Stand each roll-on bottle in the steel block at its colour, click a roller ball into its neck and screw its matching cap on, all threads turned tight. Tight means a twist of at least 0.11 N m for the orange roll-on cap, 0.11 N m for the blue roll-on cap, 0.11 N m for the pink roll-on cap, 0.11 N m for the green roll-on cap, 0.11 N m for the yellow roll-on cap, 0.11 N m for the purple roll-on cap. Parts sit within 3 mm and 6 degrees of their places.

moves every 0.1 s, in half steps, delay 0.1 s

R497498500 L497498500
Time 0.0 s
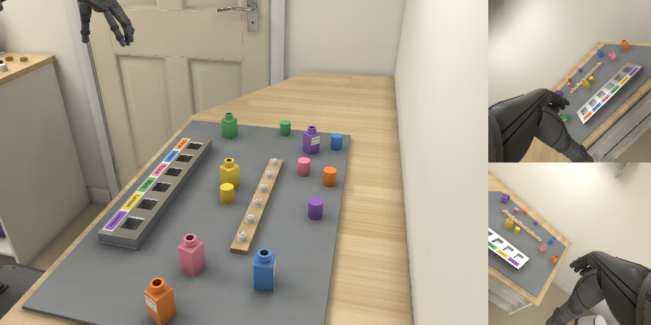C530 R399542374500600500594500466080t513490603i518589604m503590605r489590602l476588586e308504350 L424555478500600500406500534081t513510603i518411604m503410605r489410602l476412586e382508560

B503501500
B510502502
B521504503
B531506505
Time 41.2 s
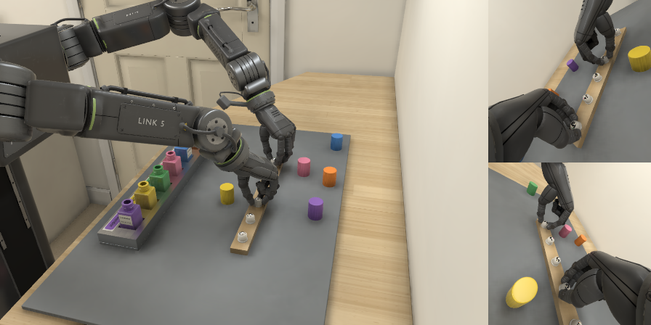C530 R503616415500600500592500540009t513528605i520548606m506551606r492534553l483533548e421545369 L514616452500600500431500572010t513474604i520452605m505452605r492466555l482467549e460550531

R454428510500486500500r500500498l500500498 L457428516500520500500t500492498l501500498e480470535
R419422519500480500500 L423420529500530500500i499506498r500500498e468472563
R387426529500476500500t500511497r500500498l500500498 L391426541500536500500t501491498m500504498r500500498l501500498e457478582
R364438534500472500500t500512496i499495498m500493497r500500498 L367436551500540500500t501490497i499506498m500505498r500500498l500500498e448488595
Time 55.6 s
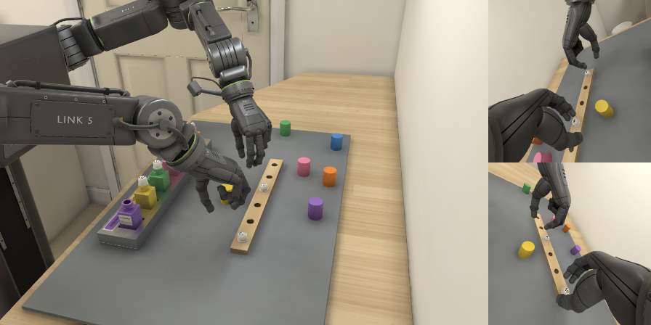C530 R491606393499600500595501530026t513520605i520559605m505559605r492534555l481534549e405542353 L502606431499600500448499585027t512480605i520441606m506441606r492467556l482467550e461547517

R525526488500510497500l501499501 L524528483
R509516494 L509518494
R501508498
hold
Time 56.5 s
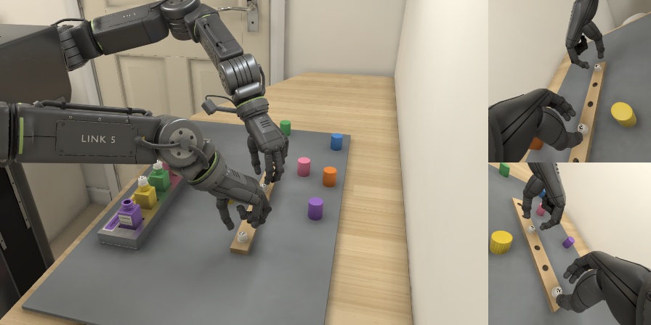C530 R496611390500600500597500524026t513520605i520559605m505559605r492533556l482533550e407546354 L506611427500600500444500583027t512480605i520441606m506441606r492467556l482467550e462549513

R497534500t500506500i500496500m500496500 L499534502t500495500i500507500m500506500
R497532500i500496500m500496500 L499532502t500495500
Rt500505500i500496500m500496500 L499522502t500495500i500507500m500506500
R496510502t500505500i500496500m500496500 Lt500496500i500507500m500506500
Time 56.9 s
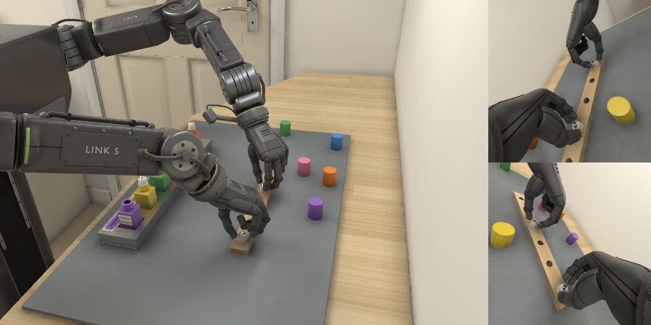C530 R495616390500600500597500524016t513526605i520555605m505555605r492533556l482533550e408548354 L507616428500600500444500583014t513475605i520449606m506447606r492467556l482467550e463552513

Rt500505500i500496500m500496500 Lt500495500i500507500m500506500
Rt500505500i500495500m500495500 Lt500501500i500502499m500506500
Rt500500499i500495500m500501500 Lt501496499i499505498m499502499
Rt500505498i499499499m500499499 Lt501490497i499506497m499503497r500499498l501500499
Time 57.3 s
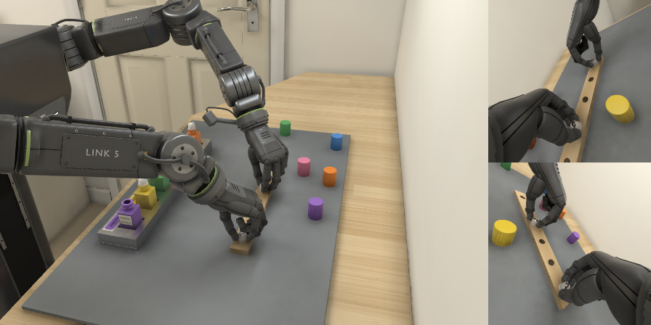C530 R495617390500600500597500524011t513528605i521550606m505552606r492533556l482533550e408548354 L507617427500600500444500583011t512475605i520452606m506452606r492467556l482467550e463552512

R499500502t500510497i499498499m500497499r500500498l500500499 Lt502485495i499508497m499504496r500500497l501500498
R499498502t501511497m500496499l500500498 L497496500t501488496i499507498m500504498
R499486502i499497499r500500497l501500498 L497486500r500500498l500500498
R496470502500498500500i499496498m500496498l501500498 L494470501500502500500t502489497i498508497r500500498l500500498e497486500
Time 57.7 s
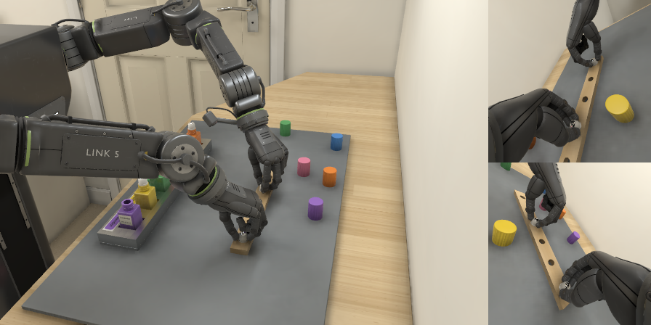C530 R495616390500600500597500524009t513530604i520551605m505552606r492533553l482533548e408548354 L506616427500600500444500583009t512473604i521452606m505451605r492466552l482467547e463552513

R479446505498490499500r500500498l501500498 L480446508500506500500m500505498r500500498e492470514
R454428510498480499500m500495498r500500498l500500498 L455428515500512500500r500500498l500500498
R418422516500470500500t501510497r500500498l500500498e439472462 L420422524500520500500
R386426520500462500500t501511497i499495499r500500498l500500498e418474453 L388426534500524500500t502487496r500500498l500499498
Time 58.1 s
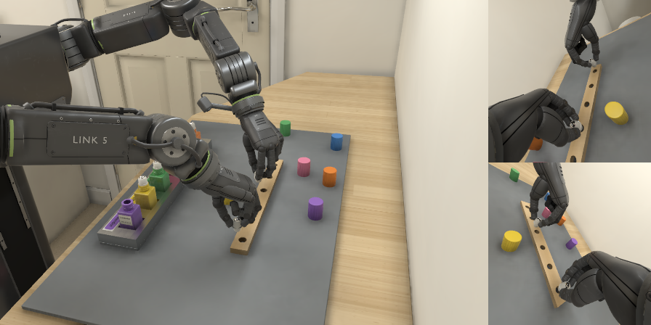C530 R489606391501600500595499533009t513530604i520551605m506552605r492533551l482533546e402544350 L501606429500600500449501586009t512473604i521452606m506452605r492467550l482467545e461546517

R361438525499458502500t502512496m499494497r500500498 L364438542500528500500r500499498
R347450527499458502500r500501498l500501499 L353448544500528500500e468460578
R348458528500458503500i499494498l500501499 L351458545502528501500l500499499e468466570
R357466527500460503500t501511496r500501499 L360468544500526503500t503487496i497508497r499499499e469472561
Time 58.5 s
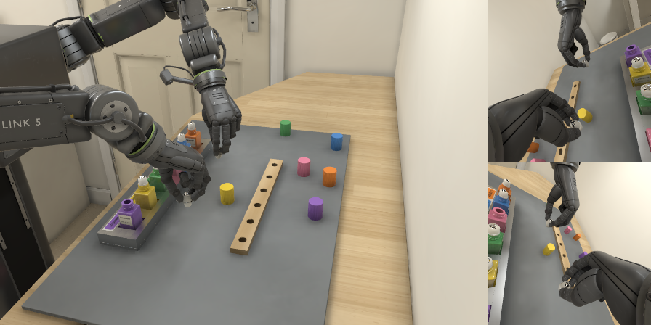C530 R466597395501600499584499554009t513530604i520552605m505552605r492534549l482534544e385543341 L478597436501600499463501593009t512473604i521452606m506452605r492466548l482466544e456538530

R376480523500466503500 L379482537500524503500
R399496520500472503500 L402496532500520503500
R432510514500480503500t500511496r499501499l500501499 L434510522
R460518509 L460518511500508503500
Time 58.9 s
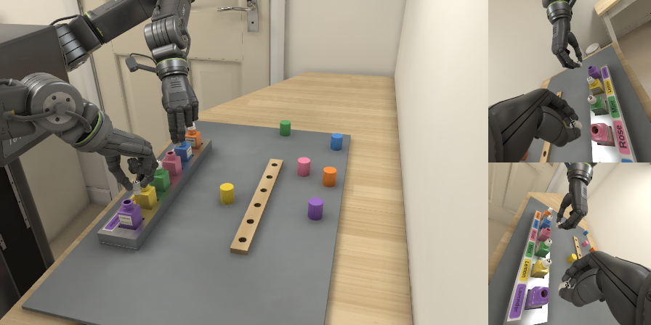C530 R448595399501600500574499567009t513530604i520551605m505552605r492535548l482534543e373546336 L461595442501600499474501597009t513473604i520452606m506452605r491465548l482465543e452536538

R482516505500494503500 L481516506
Rt500507498i499496499m501496499r500501499
R496502502
hold
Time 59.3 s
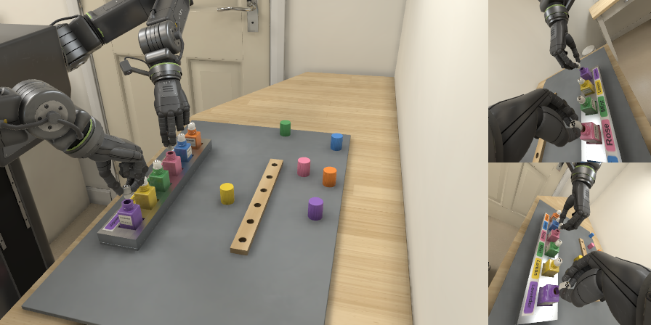C530 R446597399500600500572500569009t513530604i520551605m505552605r491536547l482535543e372547336 L459597442500600499476501597009t513473604i520452606m506452605r491465548l482465543e452537539

hold
hold
hold
Rt501509498m499495498
L499500502
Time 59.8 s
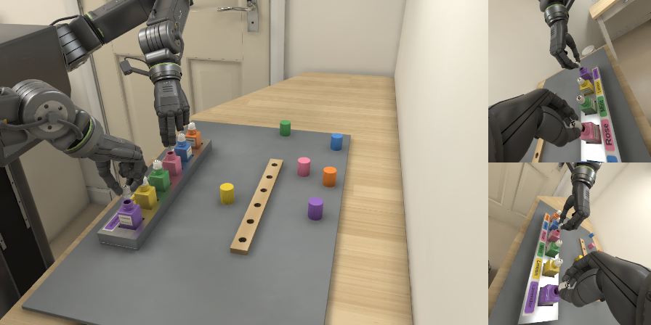C530 R446597399500600500572500569009t513529605i520551605m505552605r491536547l482535543e372547336 L458597442500600499476501597009t513473604i520452606m506452605r491465548l482465543e452537538

Rt501510497
hold
hold
R497504500i500495499 L500504500501500498500
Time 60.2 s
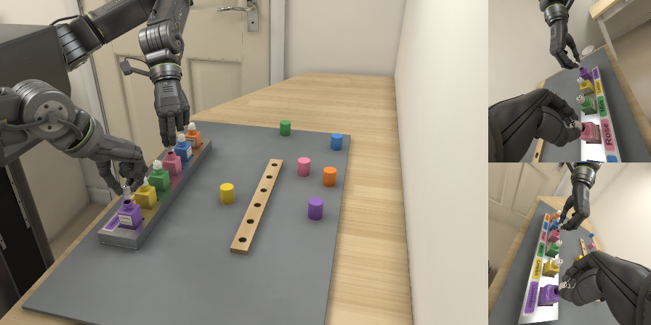C530 R446597399500600500572500569009t513530605i520551605m505552605r491536547l482535543e372547336 L459597442500600499476501597009t513473604i520452606m506452605r491465548l482465543e452537539

R496510499 L501510498
R496518499t500509497i499495498 L501516498t501487496r500499499
R497520500 L500520500
R498516503 L497516500
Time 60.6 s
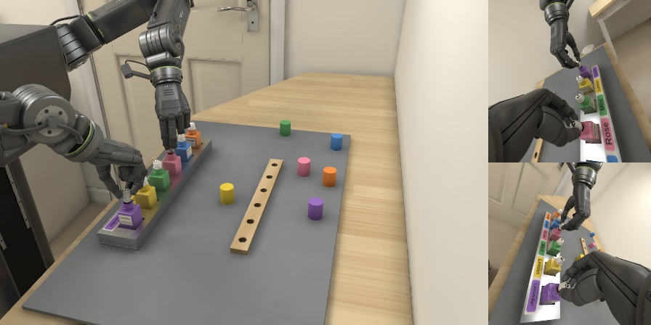C530 R446600399500600500572500569009t513530605i520551605m505552605r491536547l482535543e372548336 L459600442500600500476500597009t512473604i520452606m506452605r491464547l482465543e453538538

R498512503t500507498i500497499m500496498 L497512500t502490497i499507498m500503498
R499506502500498500500t500502499i500499500m500499499 Lt501497499i500502499m500501499
Rt500499500i500501500m500501500 L499502502500498500500t500501500i500499500m500499500
Rt500499500i500501500m500501500 Lt500501500m500499500
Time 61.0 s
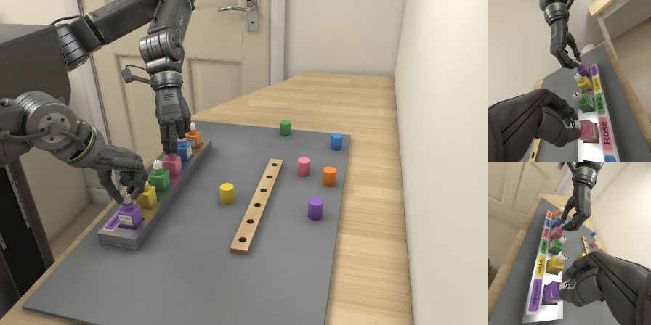C530 R446601399500600500572500570011t512528605i520552605m505552605r491536547l482535543e373549335 L459601442500600500476500597011t512474604i520451606m506451605r491464547l482465543e454539537

R499496502t500499500i500502500m500502500 L499496502500500500500t500502500i499498500m500498500
R499490502t500498500i500503500m500503500 L499490502t500502500i499498500m500497500
R500482503t500501500i500497500m501497500r500498509l500498507 L499482502t501496500i500503499m500503500r500502508l501502507
R500478503 L496480502t501494500i500502499m500505500
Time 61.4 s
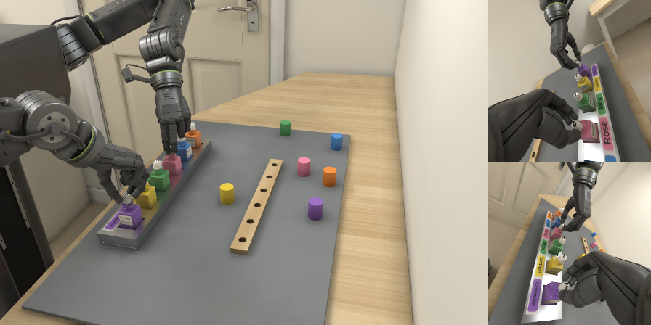C530 R446600399500600500572500570012t512527605i520552605m505553605r492534552l482533546e373549336 L459600442500600500476500597011t512474604i520451606m506451605r492466551l482467547e453538538

R499480504500502500500i500495500m500495500 L496480502
R498486503i500495500m500495500r500500502 Lt500495500m500505500l500500502
R499492502i500495500m500495500 L499492502t500495500m500505500r500500501
Ri500495500m500495500 Lt500495500i500499500
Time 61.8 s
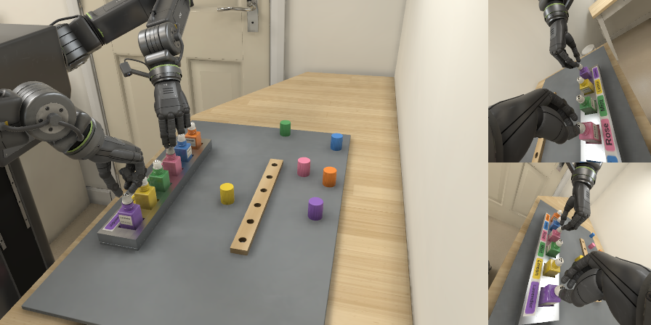C530 R446598399500600500572500569006t512528605i520547605m505547605r492534556l482533550e373548336 L459598442500600500476500597002t513468605i520451605m506456605r491466555l482467550e453537538

R499500502i500495500m500495500 L499500502t500495500
R499506502t500505499i499498499m500499499l501500500 L499506502t500498499i500501500m499502499e500498497
R497514500t501511497i499496498m500497498r500500498l501500499 L499514502t500493497i500504499m499504498r500500499l500500499e501500496
R497518500t501515495i498495497m499495497l501500498e502498501 L499518502t501489496i499507499m499506497r500500497l500500498
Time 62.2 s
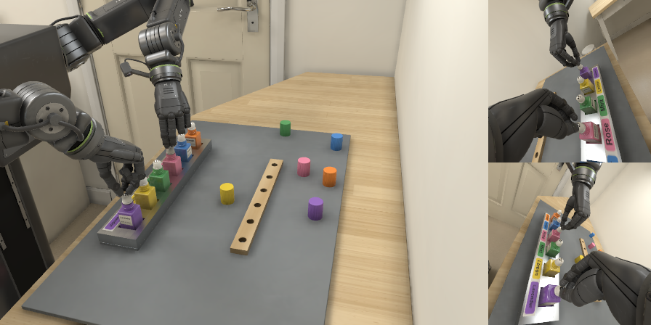C530 R446598399500600500572500569000t513533604i519542605m505543604r492534555l482533549e373548336 L459599442500600500475500597000t513465604i520452605m505458605r492466555l482467550e453537538

R497520500t501510497i499497499m499496499r500500497e503502500 L497520500t501489496i499506498l501500498
R499522502t500504499i500499500m500499500l500500498e504500501 L497522500r500500498l501500498
R500524500500500500500t501504499r500500498l500500498 L500524500t500495498i500501499m500503499r500500498l501500498
Rr500500498 L501524498i500501500r500500498l500500498
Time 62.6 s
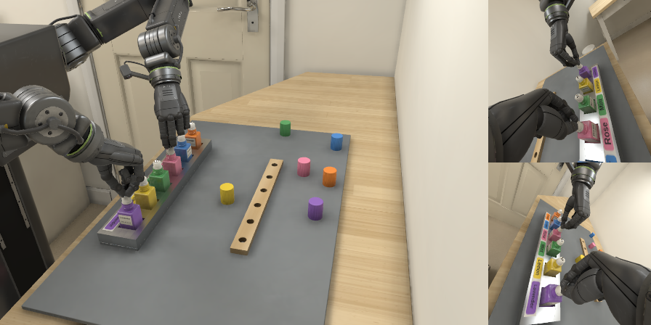C530 R446599399501600500572499569000t512534604i519540604m505541603r492534552l482533547e373548336 L458599442501600499475501597000t513464604i519455604m505460604r492466552l483467547e453537537

Rr500501498l500501499
R498522499 Lr500499499l500499499
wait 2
R498512499 L500508500
R500498500 L502490501
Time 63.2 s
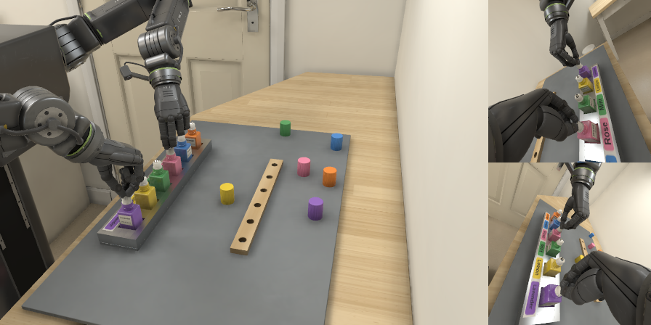C530 R446599399502600500572499569000t512533604i519540604m505541603r492534551l482534546e373548336 L459599442501600499475501597000t513465604i519455605m505460604r492466550l482466546e453537537

R503472502500496503500 L506454502502492501500
R511448508499492502500t501504499 L517416504500482500500t500495499
R531444522500486500500t499500500 L543398518500470500500t500501500i500499500m500497499r500500502l500500501e474460516
R554462538498484499500t499494500i501505500m500504500r500500502l500500501 L573408531500464500500t499506501i500496501m500493500r500501502l500501502e476470520
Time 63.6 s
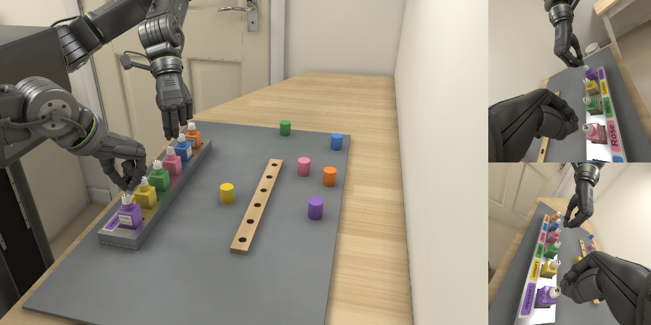C530 R448593400500600500570500572000t513535604i520541604m505542604r492534551l482534546e375546337 L462589443500600500467500595000t513464604i519454605m505458605r492466551l482466546e450534539

R585498552500480500500t500489501i501511501m500511501r500499504l500500502 L611448543500460500500t499511501i501490501m500488501r500501503l500501502e487490518
R607528563500476500500t500484501i500517501m500516501l500500502 L637488549500458500500t499516501i501485501m500484501l500501502e501510513
R618546568500474500500t500484501i500518501m500517501r500500502 L650520554500456500500t500516500i500485500m500484500r500500502e510522507
R617554570501474498500t500490500r500500501l500500501 L651538556500456500500i500491500l500500501e516528499
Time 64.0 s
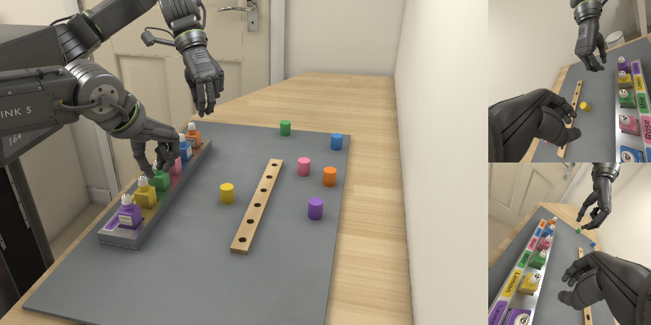C530 R465595409499600500560501580025t513520605i520558605m505558605r492534554l482534548e394543345 L483584450499600500446500584026t512479605i520440606m505441605r492467554l482467549e449534542

R610552567501476498500r500500501l500500501 L650548558501456498500m500495500r500500501l500500501e520530489
R600548563502478497500l500500501 L648550557500456497500r500500501e524530480
R584542551501480496500l501499502 L649550555501454496500
R566538541501484496500 L650550554500454497500
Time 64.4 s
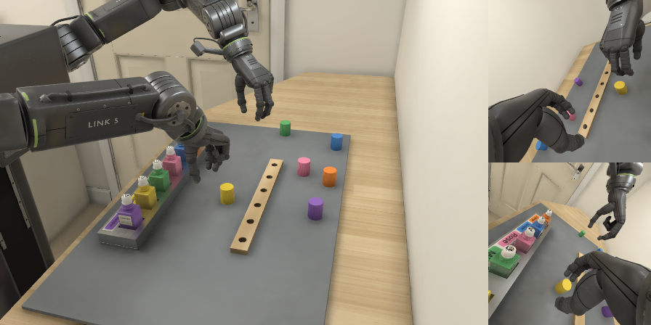C530 R482603420499600500548500588036t513515604i520564606m505564605r492534555l482534549e412550357 L508591459499600500427500568036t513485604i520436606m505437605r492467555l482467549e453538539

R541532526500490497500 L650550554502454497500
R522528513 L650550554501456498500
L644548552502456497500e538550424
L635546548501460496500e537556416
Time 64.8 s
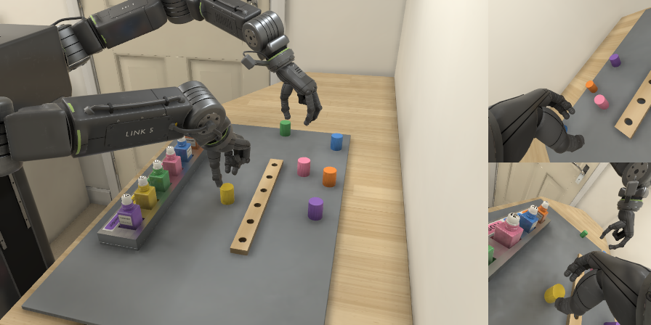C530 R488608423500600500544500590036t513515604i520564606m505564605r492534555l482533550e418554362 L533600468498600500412499547036t513485604i520436606m505437605r492467555l482467550e459546530

L615542541501464496500e531556414
L591538534501470496500
L560532522502480497500
L534528511501488498500
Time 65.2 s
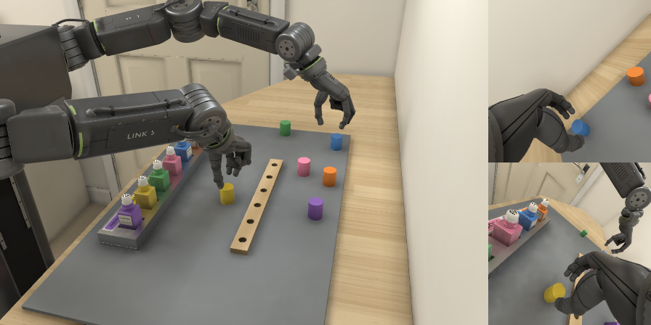C530 R488609423500600500544500590036t513515604i520564606m505564605r492534555l482533550e418554362 L551606474499600500405499530036t513485604i520436606m505437605r492467555l482467550e463554518

L512520504
hold
hold
R497500500 L497500500
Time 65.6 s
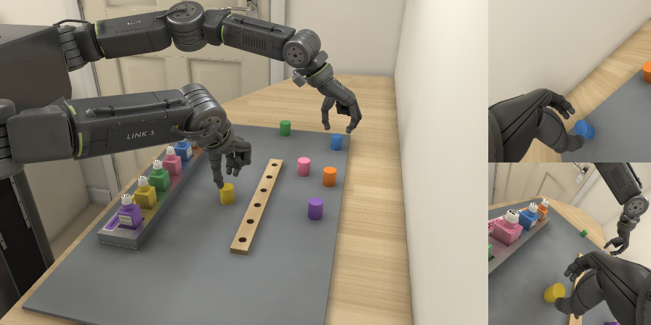C530 R488608423500600500544500590036t513515604i520564606m505564605r492534555l482533550e418554362 L553609475499600500404499528036t513485604i520436606m505437605r492467555l482467550e463557515

hold
hold
R497506500 L496506499
R496516499 L496514499
R497528498 L496528499
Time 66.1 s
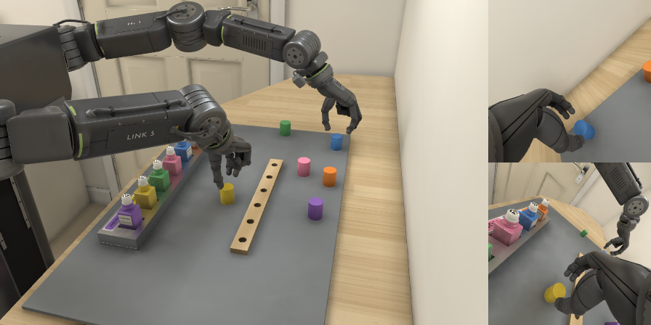C530 R488610423500600500544500590036t513515604i520564606m505564605r492534555l482533550e418555362 L553610475500600500404500528036t513485604i520436606m505437605r492467555l482467550e464557515

R497536498t500503500i500496500m500497500 L496536499t500497500i500504500m500503500
R498534499t500505500i500494500m500495500e507516505 L496534499t500495500i500506500m500505500
R497526500t500505500i500494500m500495500e505512503 L496524499t500495500i500506500m500505500
R497514500t500505500i500494500m500495500e504504505 L497512500t500495500i500506500m500505500
